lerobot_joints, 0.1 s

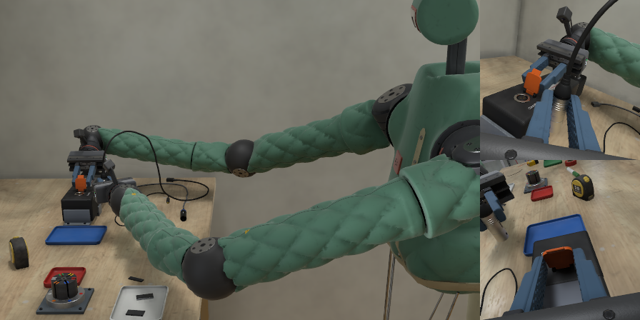R joints 58 39 -23 43 108 -102 93, 954 -540 104, 8 92 -39, 100 -9 0, 31. L joints 71 0 -85 71 -22 -3 -87, 873 -448 135, 38 -92 -4, -92 -38 0, 18. Torso joints 603. Camera 632 1281 723, -8 -95 -30, -100 9 -1
{"right_j1.pos": 58.0, "right_j2.pos": 39.3, "right_j3.pos": -23.0, "right_j4.pos": 43.0, "right_j5.pos": 108.4, "right_j6.pos": -102.1, "right_j7.pos": 93.4, "right_grip.pos": 29, "left_j1.pos": 71.0, "left_j2.pos": 0.1, "left_j3.pos": -85.2, "left_j4.pos": 71.1, "left_j5.pos": -22.5, "left_j6.pos": -3.0, "left_j7.pos": -87.2, "left_grip.pos": 16, "t1.pos": 603.4}

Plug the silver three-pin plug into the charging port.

{"right_j1.pos": 58.0, "right_j2.pos": 39.4, "right_j3.pos": -23.0, "right_j4.pos": 43.0, "right_j5.pos": 108.2, "right_j6.pos": -101.8, "right_j7.pos": 93.5, "right_grip.pos": 21, "left_j1.pos": 71.0, "left_j2.pos": -0.4, "left_j3.pos": -84.9, "left_j4.pos": 70.1, "left_j5.pos": -22.6, "left_j6.pos": -2.5, "left_j7.pos": -87.3, "left_grip.pos": 0, "t1.pos": 603.2}
